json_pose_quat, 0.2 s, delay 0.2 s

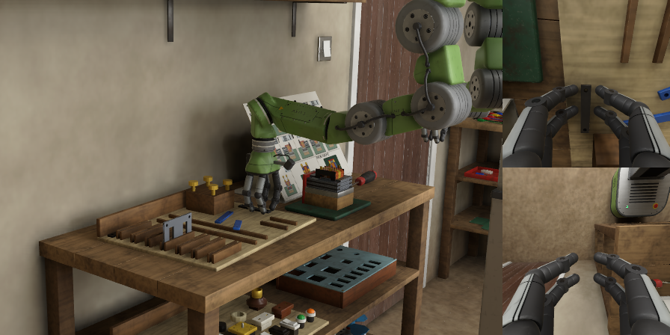R 333 -504 135, 0 0 -100, 0 100 0, 22, tips 18 -19 147, 18 19 147, -18 19 147, -18 -19 146. L 511 188 24, 0 0 -100, -5 100 0, 24, tips 19 21 146, 18 -20 147, -18 -20 147, -18 20 147. Base. Camera -525 1643 536, 58 -78 -22, -80 -60 2
{"right": {"position": [0.333, -0.504, 0.135], "rotation": [0.000, -0.001, -1.000, -0.002], "gripper": 0.022, "thumb": [0.018, -0.019, 0.147], "index": [0.018, 0.019, 0.147], "middle": [-0.018, 0.019, 0.147], "ring": [-0.018, -0.019, 0.146]}, "left": {"position": [0.511, 0.188, 0.024], "rotation": [0.001, 0.023, -1.000, 0.000], "gripper": 0.024, "thumb": [0.019, 0.021, 0.146], "index": [0.018, -0.020, 0.147], "middle": [-0.018, -0.020, 0.147], "ring": [-0.018, 0.020, 0.147]}, "base": [0.000, 0.000, 0.000]}

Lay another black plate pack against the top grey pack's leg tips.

{"right": {"gripper": 0.023, "thumb": [0.018, -0.020, 0.146], "index": [0.018, 0.020, 0.147], "ring": [-0.018, -0.019, 0.147]}, "left": {"position": [0.511, 0.188, 0.023], "rotation": [0.000, 0.023, -1.000, 0.000], "gripper": 0.015, "thumb": [0.019, 0.016, 0.146], "index": [0.018, -0.015, 0.147], "middle": [-0.018, -0.015, 0.147], "ring": [-0.018, 0.014, 0.147]}}
